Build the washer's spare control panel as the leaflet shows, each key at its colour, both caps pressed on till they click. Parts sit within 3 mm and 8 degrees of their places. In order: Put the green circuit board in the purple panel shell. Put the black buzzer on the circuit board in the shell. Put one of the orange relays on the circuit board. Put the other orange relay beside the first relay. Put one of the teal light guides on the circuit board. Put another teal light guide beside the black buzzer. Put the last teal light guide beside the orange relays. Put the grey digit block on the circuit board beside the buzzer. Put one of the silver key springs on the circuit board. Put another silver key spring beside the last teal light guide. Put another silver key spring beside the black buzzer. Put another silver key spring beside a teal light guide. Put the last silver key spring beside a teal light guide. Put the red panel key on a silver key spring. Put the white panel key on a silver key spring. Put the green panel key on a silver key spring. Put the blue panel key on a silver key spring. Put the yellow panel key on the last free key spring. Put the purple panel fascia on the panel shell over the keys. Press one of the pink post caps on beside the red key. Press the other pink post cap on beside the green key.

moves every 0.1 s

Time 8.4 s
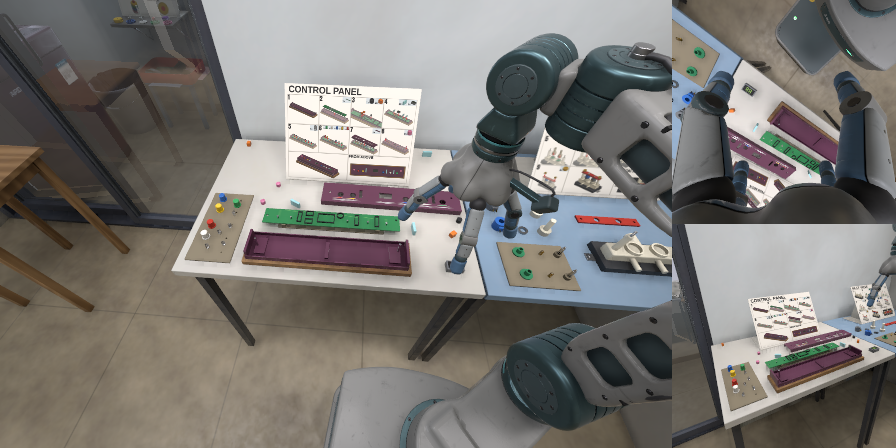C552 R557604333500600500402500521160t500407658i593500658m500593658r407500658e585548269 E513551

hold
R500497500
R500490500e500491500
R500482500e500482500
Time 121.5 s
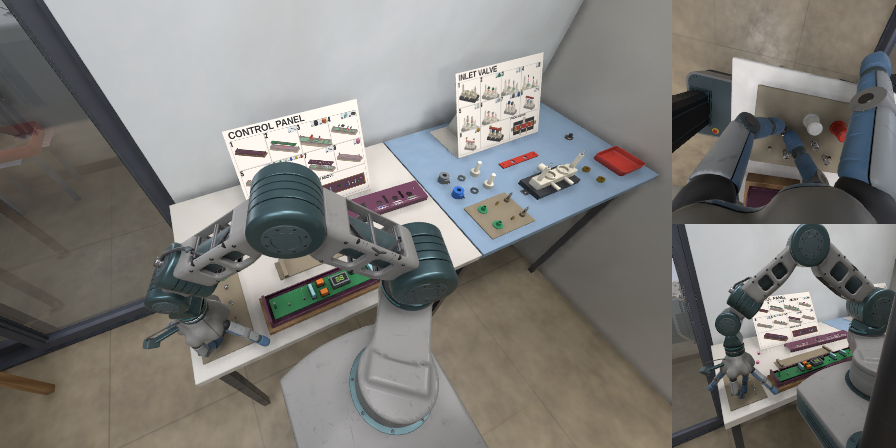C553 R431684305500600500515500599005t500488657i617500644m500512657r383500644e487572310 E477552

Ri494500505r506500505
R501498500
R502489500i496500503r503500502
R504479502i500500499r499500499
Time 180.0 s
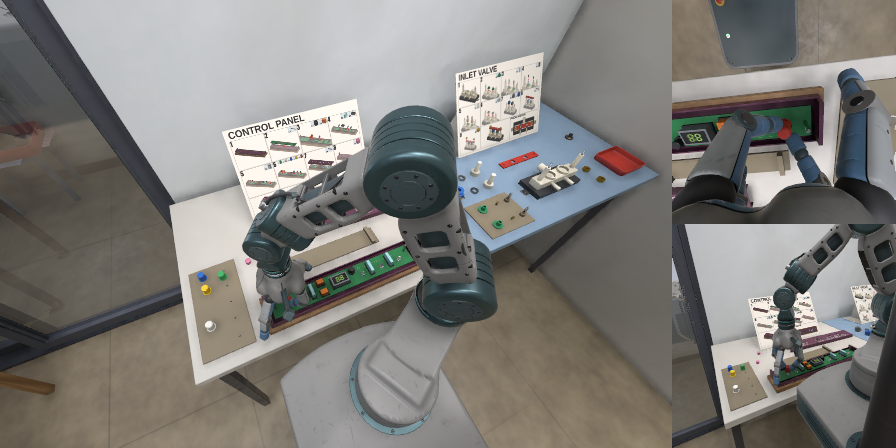C553 R473671323500600500411500545013t500484657i597500656m500517657r402500656e523555313 E477552

R500506500
R500505500
R500505500
R500506500
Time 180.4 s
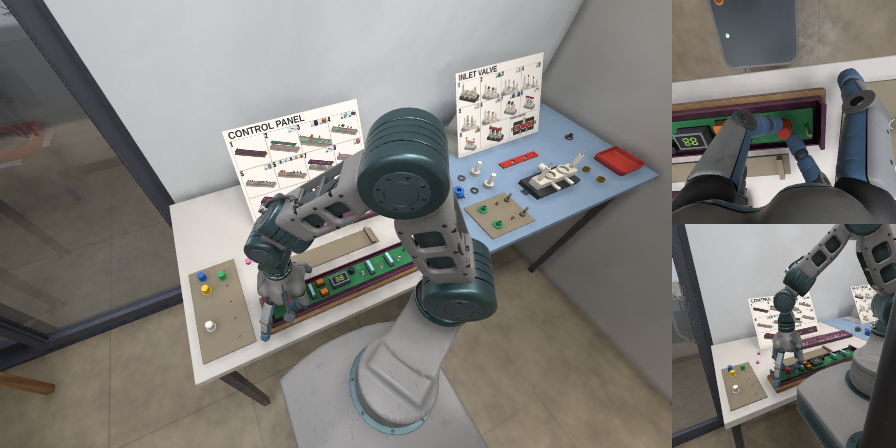C553 R473674323500600500411500545013t500484657i597500656m500517657r402500656e521556313 E477552

hold
hold
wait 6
R500500500t500504498m500493497
R500499500t500501500m500499500
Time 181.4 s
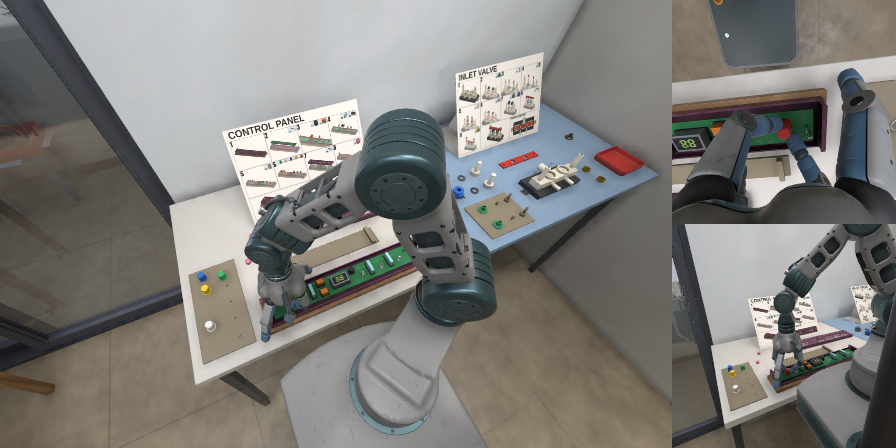C553 R473674323500600500411500545014t500484657i597500656m500517657r402500656e521556313 E477552

Rt500498500m500502500
Rt500496500m500504500
hold
Rt500497500i502500499m500502500r498500499
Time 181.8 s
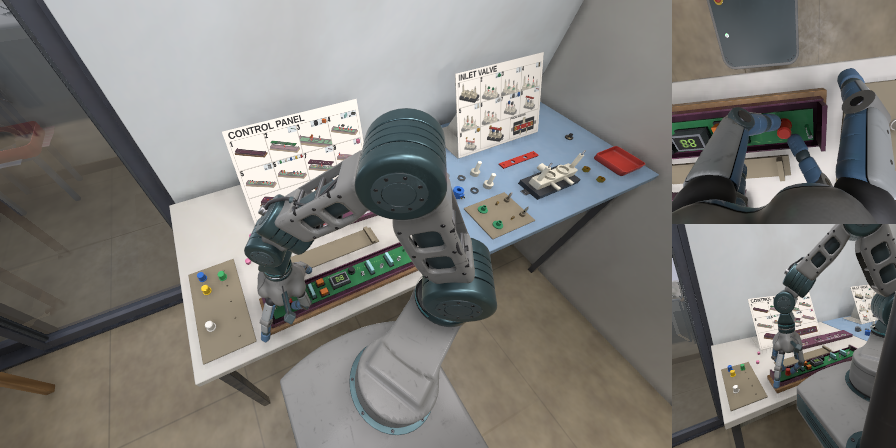C553 R473674323500600500411500545021t500481657i597500656m500521657r402500656e521556313 E477552

R499498500t500498500i513500493r486500492
R497488500t500498500i518500489r485500491
R491479499r485500491
R475480495500501500500i513500491m500501500r486500490
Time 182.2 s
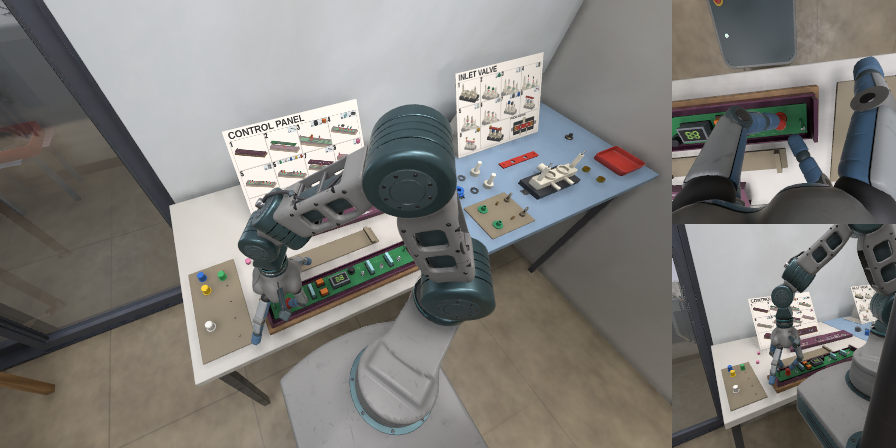C553 R471670323500600500411500545024t500478657i612500647m500521657r388500648e523555313 E477552

R458487490500503500500i508500494r488500491
R448496488500504500500i507500495r492500493
R445501488500503500500i506500495
R445503488500503500500r498500498
